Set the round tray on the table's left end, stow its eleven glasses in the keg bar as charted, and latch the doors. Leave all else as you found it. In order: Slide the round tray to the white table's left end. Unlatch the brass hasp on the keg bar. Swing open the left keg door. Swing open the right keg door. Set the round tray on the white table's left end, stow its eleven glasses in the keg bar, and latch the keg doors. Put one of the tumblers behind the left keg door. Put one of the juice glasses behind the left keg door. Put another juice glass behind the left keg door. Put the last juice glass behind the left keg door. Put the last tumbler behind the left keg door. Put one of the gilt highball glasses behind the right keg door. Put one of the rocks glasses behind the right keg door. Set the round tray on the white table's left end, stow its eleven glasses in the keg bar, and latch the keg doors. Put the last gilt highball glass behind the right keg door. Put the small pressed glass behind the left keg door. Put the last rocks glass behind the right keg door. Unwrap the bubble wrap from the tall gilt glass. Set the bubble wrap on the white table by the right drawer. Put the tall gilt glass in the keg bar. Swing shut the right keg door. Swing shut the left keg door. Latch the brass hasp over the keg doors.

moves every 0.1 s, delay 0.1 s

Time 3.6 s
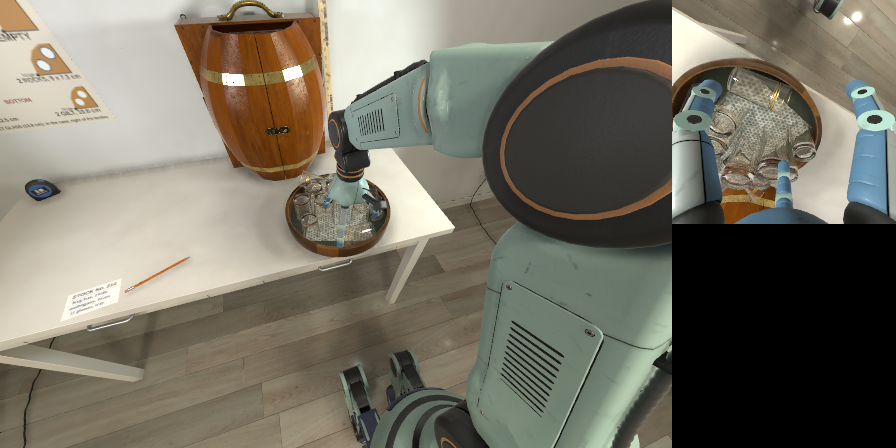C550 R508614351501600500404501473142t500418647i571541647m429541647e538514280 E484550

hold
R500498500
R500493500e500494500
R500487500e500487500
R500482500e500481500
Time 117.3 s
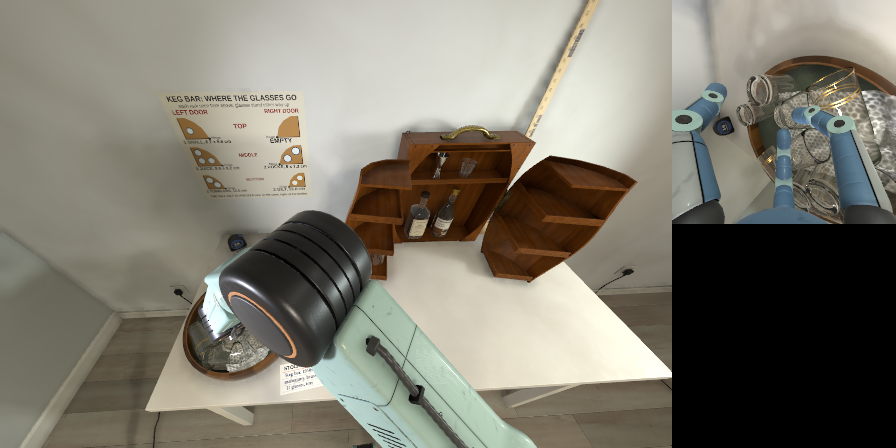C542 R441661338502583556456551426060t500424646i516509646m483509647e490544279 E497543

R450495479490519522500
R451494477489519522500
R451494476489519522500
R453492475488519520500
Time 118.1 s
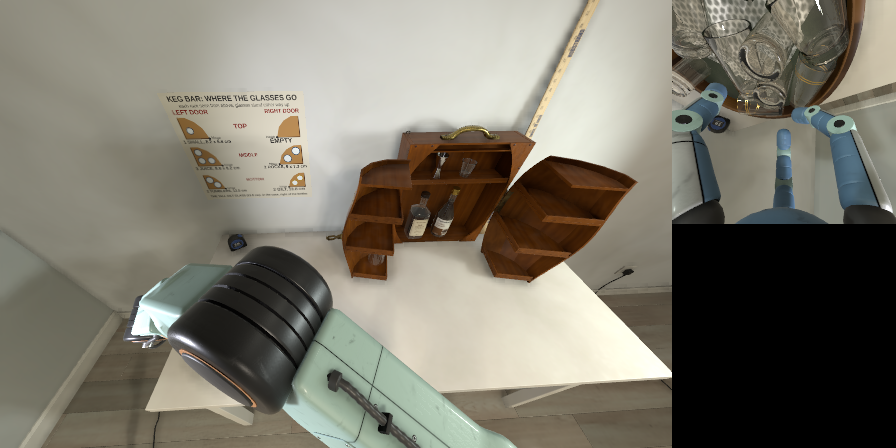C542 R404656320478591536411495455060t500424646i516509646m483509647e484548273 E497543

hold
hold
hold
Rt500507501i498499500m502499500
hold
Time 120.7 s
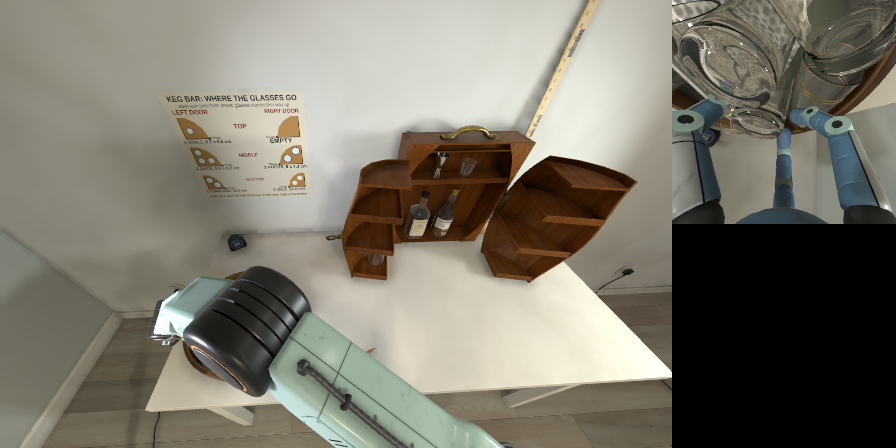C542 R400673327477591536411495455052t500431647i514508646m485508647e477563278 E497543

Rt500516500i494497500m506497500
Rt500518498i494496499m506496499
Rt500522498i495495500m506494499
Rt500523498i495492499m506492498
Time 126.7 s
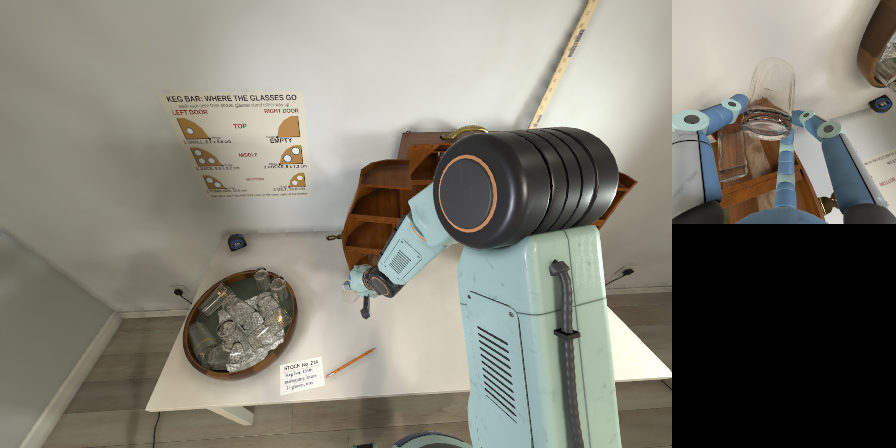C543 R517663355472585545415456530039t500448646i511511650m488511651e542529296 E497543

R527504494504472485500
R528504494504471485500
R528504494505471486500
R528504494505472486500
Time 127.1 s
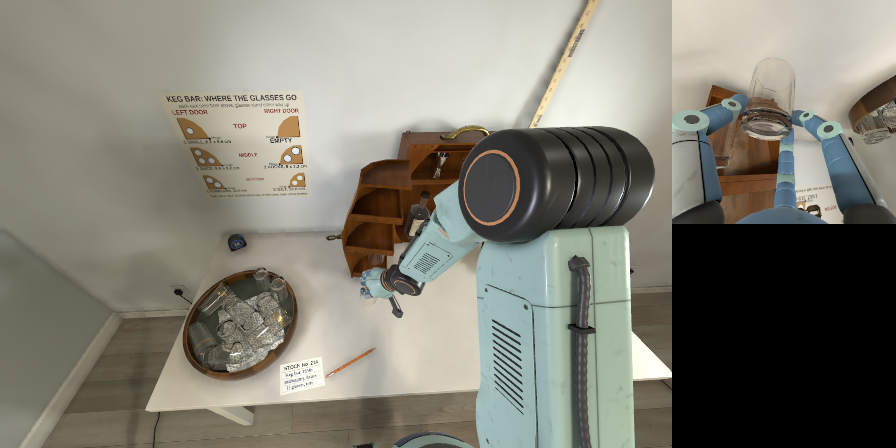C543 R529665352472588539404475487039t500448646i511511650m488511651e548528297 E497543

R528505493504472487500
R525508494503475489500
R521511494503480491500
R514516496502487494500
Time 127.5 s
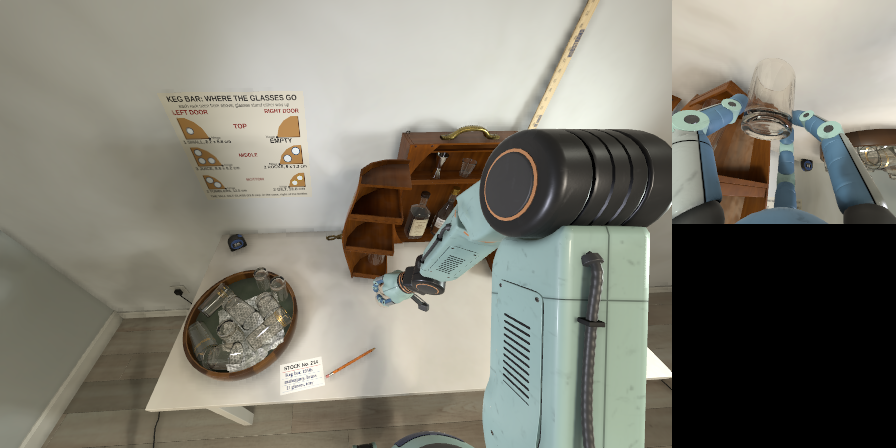C543 R540668349473590533413492451039t500448646i511511650m488511651e554530299 E497543

R507519498501494496500
R503519499500498498500
R501515500
R501508500
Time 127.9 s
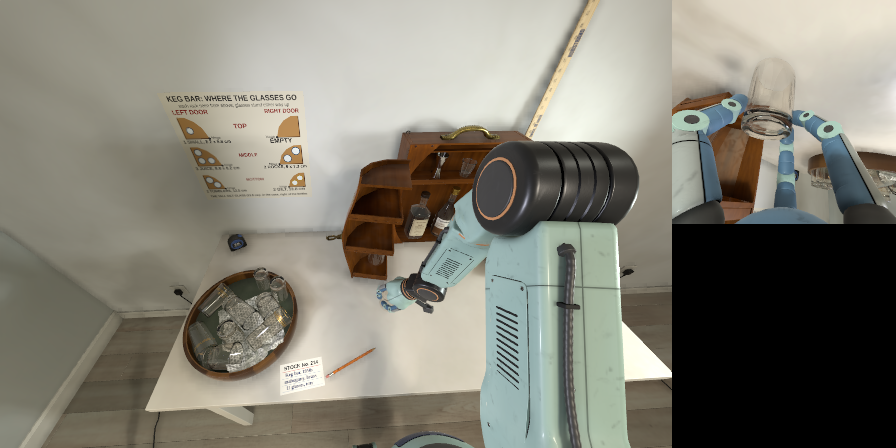C543 R542676348474591532416495446039t500448646i510511650m488511651e556535304 E497543

hold
hold
hold
Rt500489500i506504500m496503500
Ri506503500m493504500
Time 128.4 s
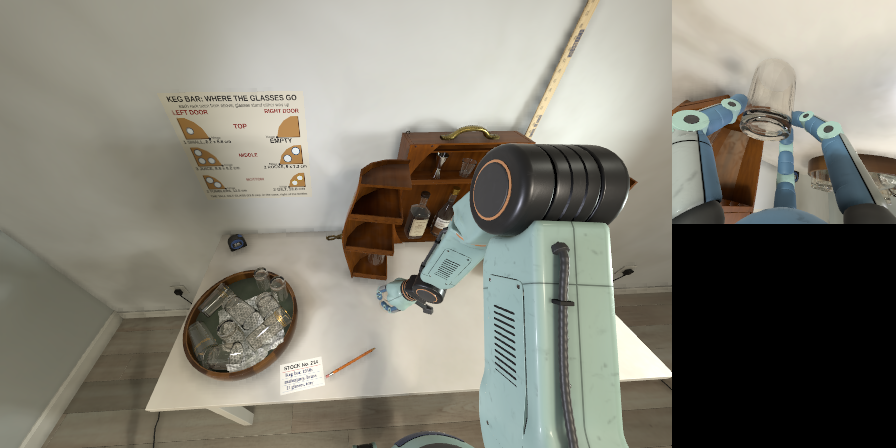C542 R542676348474591533416496446039t500447646i509511650m488511650e556536305 E497543

Rt500487499
R499500501500500500500t500491500i505503500m496502500
Rt500496501i504500499m499499499
Rt500498501i504499498m498498498
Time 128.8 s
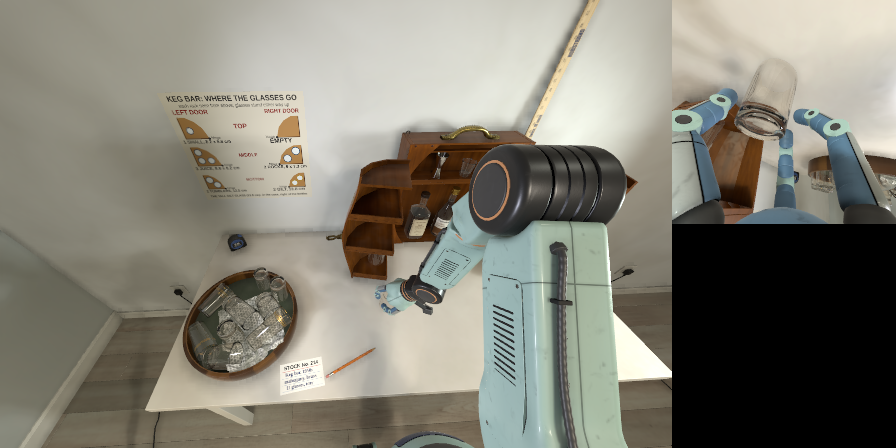C542 R542677348474591533416496446058t500433646i516514649m482514650e555536305 E497543

Rt500497501i503498498
Rt500496500m499499498
Rt500495500
Rt500495500
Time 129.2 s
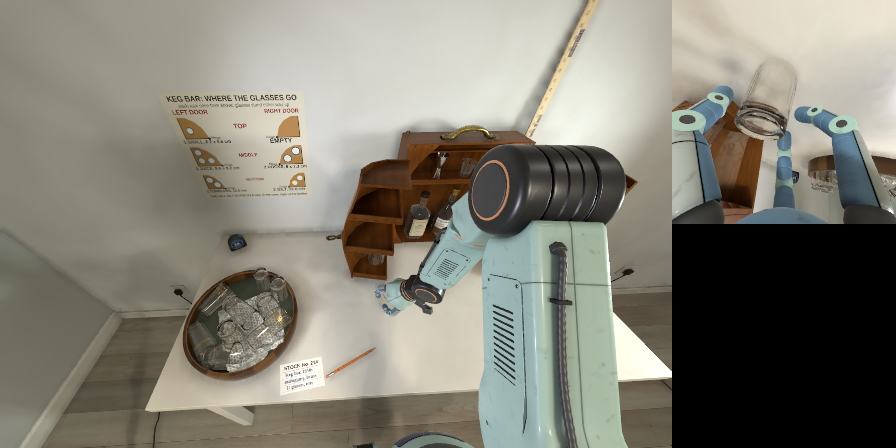C542 R542677348474591532416496446061t500429647i519512647m481512648e555536305 E497543

Rt500495499m500500499
Rt500494499
R500501499501500501500t500494499
R498504498506500505500
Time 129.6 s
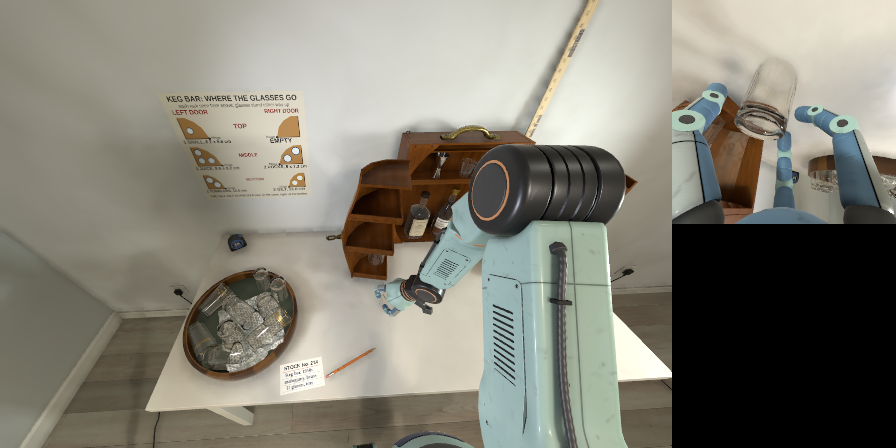C542 R542677348474591533416496446066t500422646i519512647m481511647e556536305 E497543

R497507497512500510500
R499509497517500512500
R502510498520501512500
R503511499521501512500
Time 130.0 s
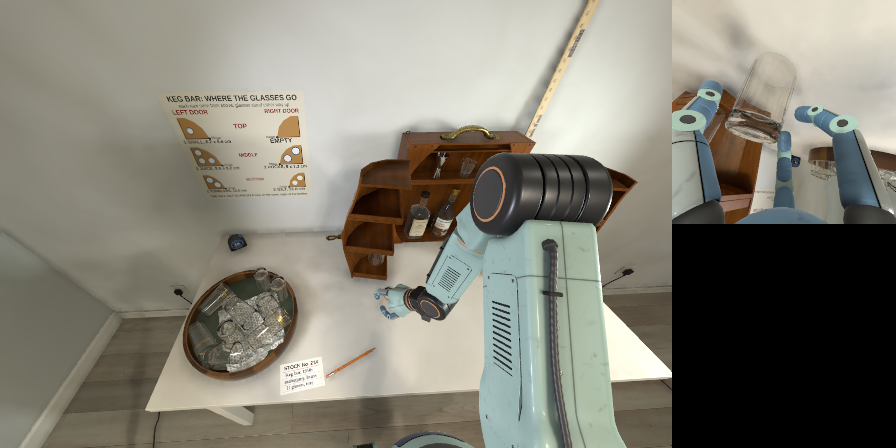C542 R541679348462579549417494445068t500419646i519512647m481512647e563545312 E497543

R502511498521501513500
R501510497522502514500
R501509497522502514500
R501506497514502509500
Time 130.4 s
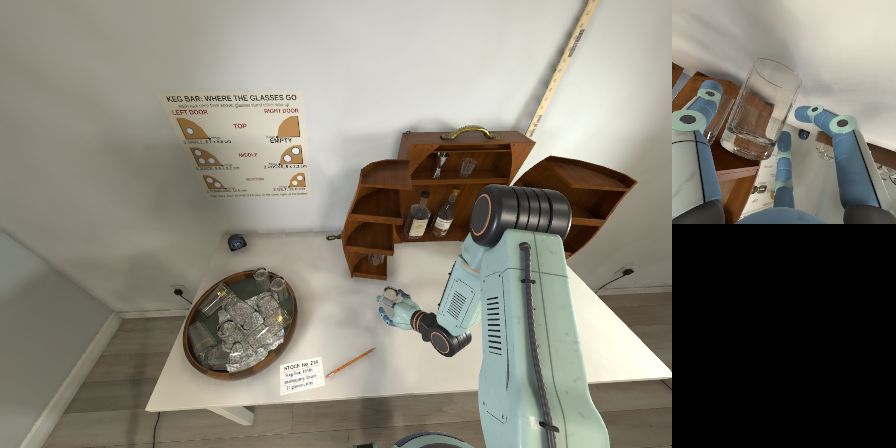C543 R541683347451551571416495445068t500419646i519512647m481512647e575569323 E497543

R500502499506501504500
hold
hold
Rt500510501i493495500m505496501
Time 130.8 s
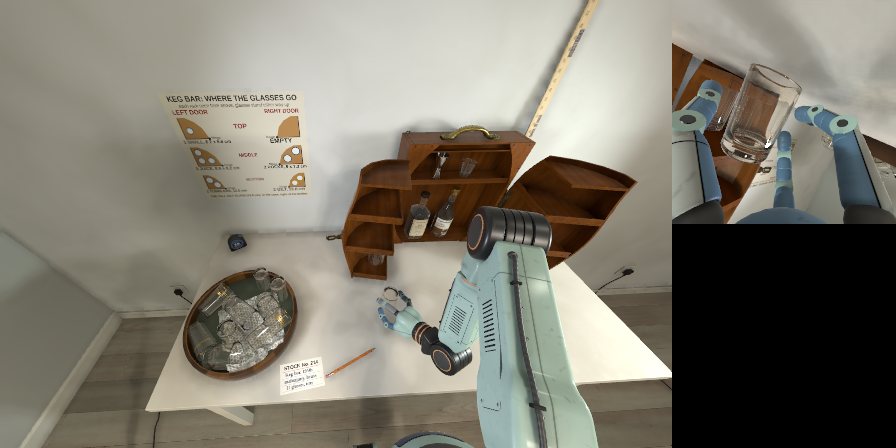C542 R541683347449542575416496446068t500419646i519512647m481512647e577574324 E497543

Rt500512503i495496501
Rt500512502i494496501m506497501
Rt500512501i493496500m506497500
Rt500509500i492496498m507496499
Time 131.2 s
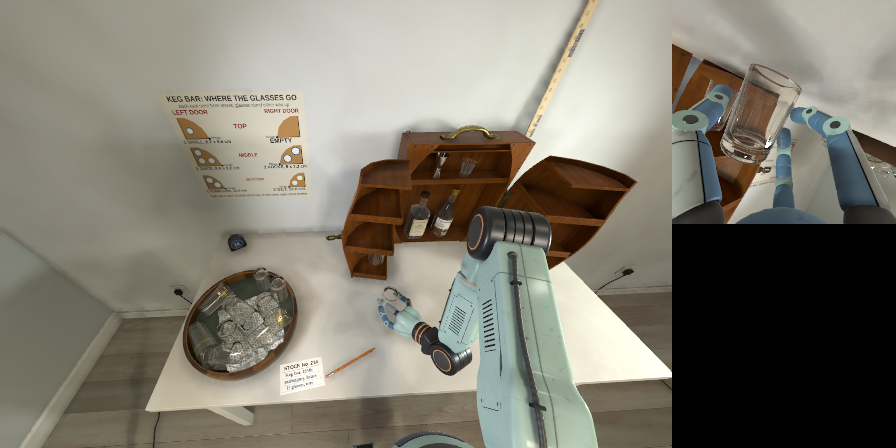C542 R541683347449542575416495446051t500432649i514508648m486508648e577574324 E497543

Rt500509499i494497498m506496499
Rt500509499i493495497
Rt500511499i492493496m506496498
Rt500514499i491491495m508494496
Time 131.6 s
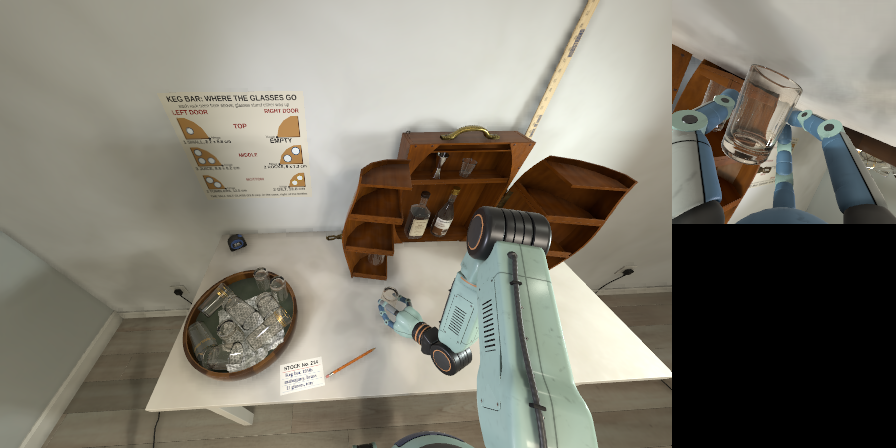C543 R541683347449542575416495446040t500439647i509507648m490506648e577574324 E497543

Rt500517499i491488494m510492495
Rt500521499i491486493m510490493
Rt500524499i493485493m509489493
R500497500
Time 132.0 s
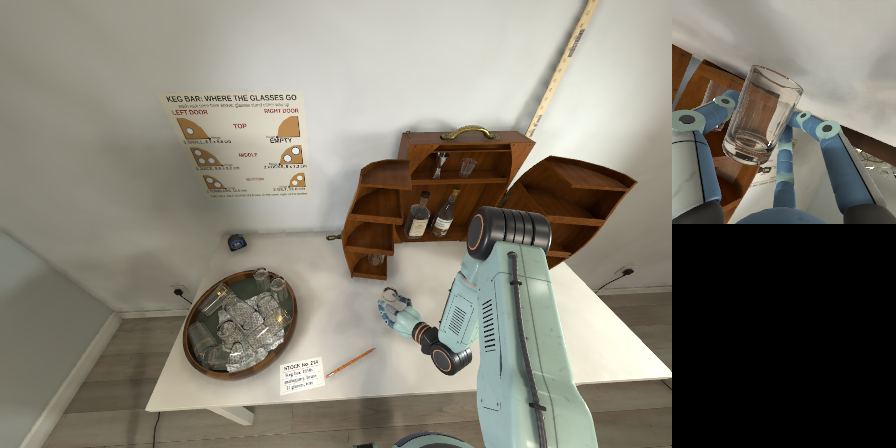C543 R541683347449542575416495446037t500440647i508507648m493506648e577574324 E497543

R500485502
R500471504500499500500
R499460507500498500500
R499455511499497501500
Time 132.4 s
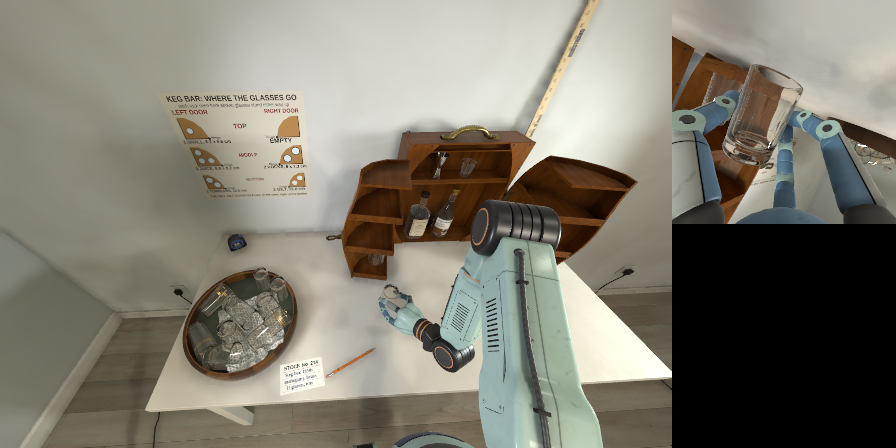C543 R541675348449542575416495445037t500440647i508507648m493506647e575561319 E497543

R498453513499496501500
R498452514500496500500
R498451514501497500500
R498452513501498500500
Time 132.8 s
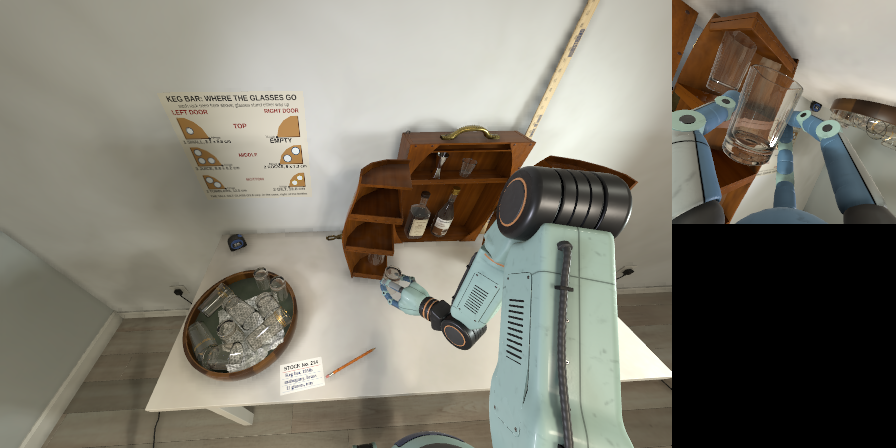C543 R540655354445543572419494441037t500440647i508507648m493506647e570539306 E497543

R498451513501498499500
R498455512
R499472507500499499500
R500490502
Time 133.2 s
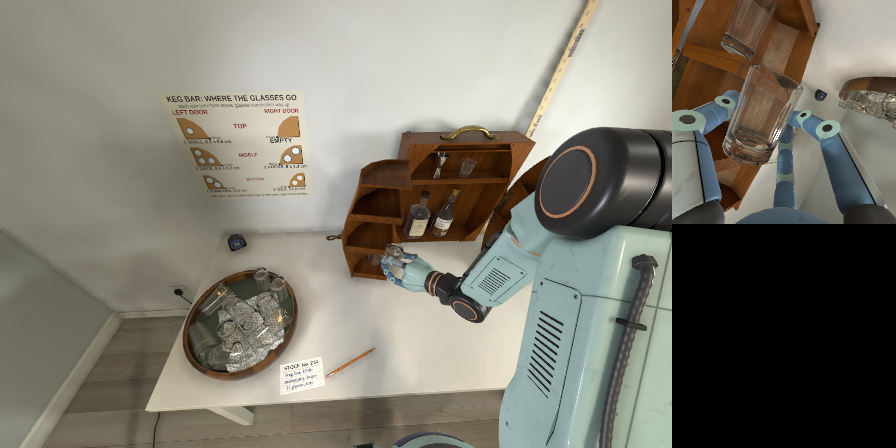C542 R539635359444543571421496439037t500440647i508507648m493506647e565525291 E497543

hold
hold
R495499503500496500500
R489498507499492500500
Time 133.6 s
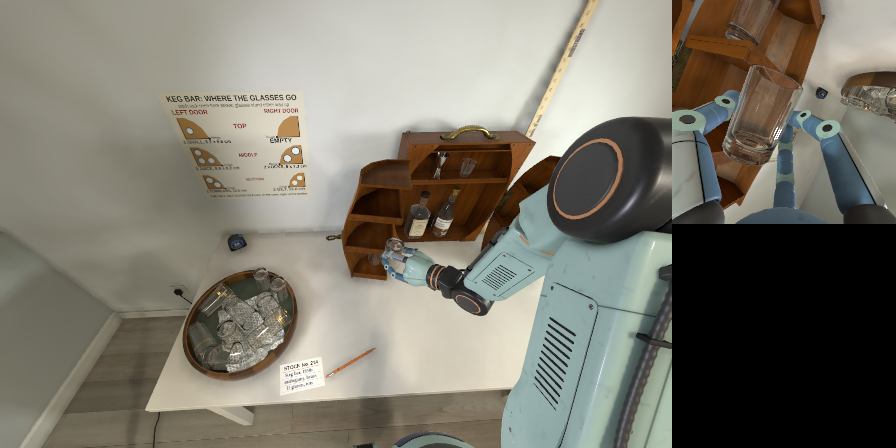C543 R539635359443543570421496438037t500440647i508507648m493506647e565525291 E497543

R486499512499493500500
R485499517
R483499520
R483500520
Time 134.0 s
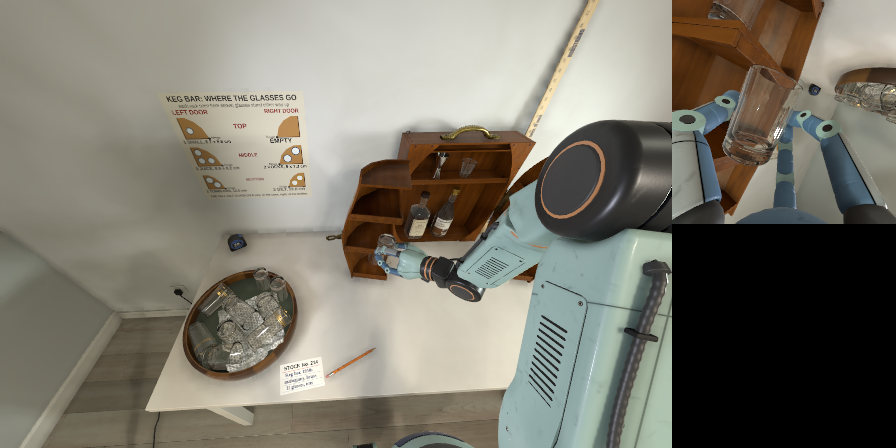C543 R533634365438544565427495432037t500440647i508507648m493506647e562527294 E497543

R483500521
R484500522
R483499521
R483500520
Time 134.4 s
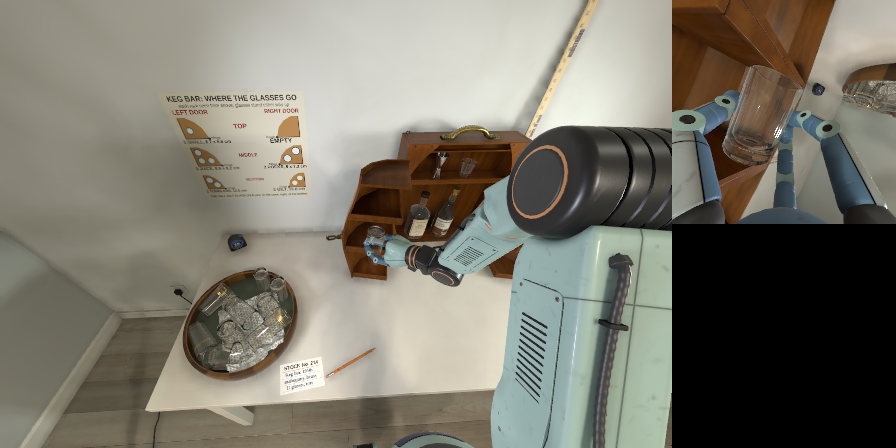C543 R525634375437544564427495432037t500440647i508507648m493506647e558529297 E497543

R485500519
R487500517
R488499515
R491499512
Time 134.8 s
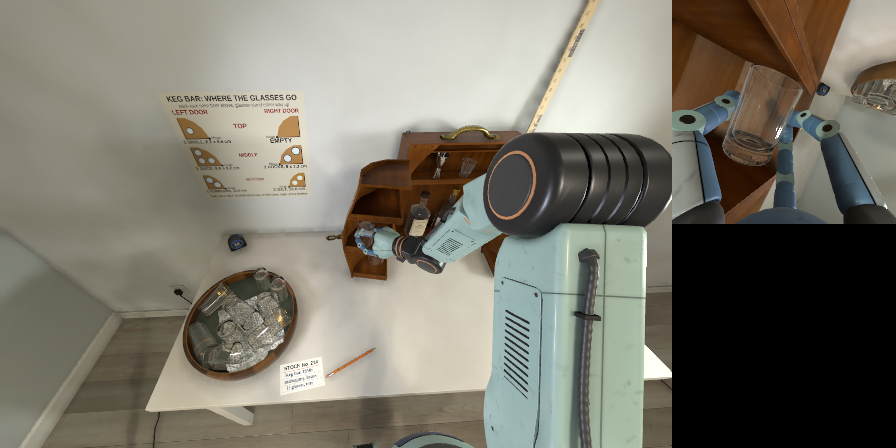C543 R519635383438544565427495432037t500440647i508507648m493506647e554531300 E497543

R495500506
R499501501
R501504499
R501507500
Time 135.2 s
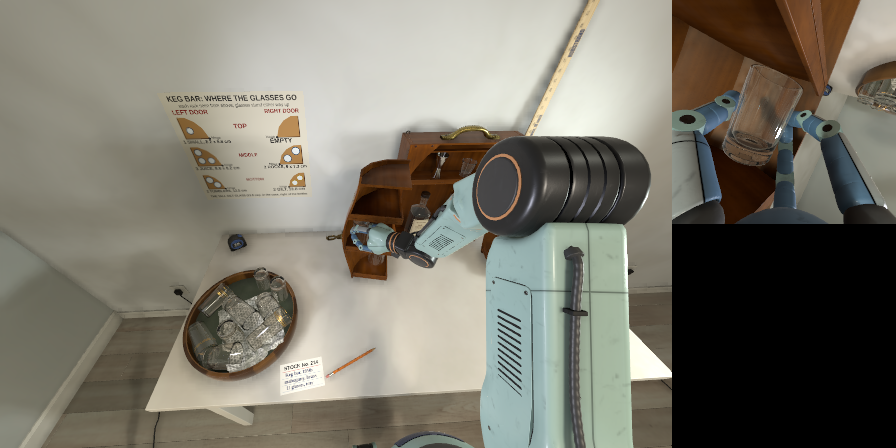C543 R517635385438544565426495432037t500440647i508507648m493506647e554532301 E497543

R500509500
R500509500
R500508499
R500508499
